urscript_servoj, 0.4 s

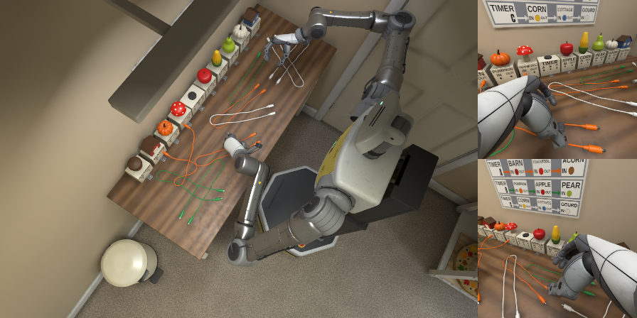R joints 6 83 -13 110 -84 39 -153, 518 -333 203, 0 54 -84, 100 0 0, 40, tips 14 23 134, 25 79 135, 6 79 135, -11 80 131. L joints 23 40 -58 130 13 -62 84, 483 23 67, -7 -53 -84, -99 12 0, 24, tips 15 -23 122, 17 -79 123, 7 -47 80, -11 -43 71. Torso joints 766. Base. Camera 302 523 1513, 9 -28 -96, -87 -49 6
servoj([0.0963, 1.4510, -0.2338, 1.9277, -1.4744, 0.6721, -2.6700]) # right
rq_move(158) # right
set_thumb([0.014, 0.023, 0.134]) # right
set_index([0.025, 0.079, 0.135]) # right
set_middle([0.006, 0.079, 0.135]) # right
set_ring([-0.011, 0.080, 0.131]) # right
servoj([0.3928, 0.6924, -1.0134, 2.2733, 0.2240, -1.0849, 1.4689]) # left
rq_move(195) # left
set_thumb([0.015, -0.023, 0.122]) # left
set_index([0.017, -0.079, 0.123]) # left
set_middle([0.007, -0.047, 0.080]) # left
set_ring([-0.011, -0.043, 0.071]) # left
set_torso([0.766])
set_base([0.000, 0.000, 0.0000])

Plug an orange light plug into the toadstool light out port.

servoj([0.4677, 0.7845, -1.1121, 2.2697, 0.4436, -0.8765, 1.2366]) # left
rq_move(194) # left
set_thumb([0.015, -0.022, 0.122]) # left
set_index([0.016, -0.079, 0.123]) # left
set_middle([0.007, -0.047, 0.079]) # left
set_ring([-0.011, -0.044, 0.071]) # left
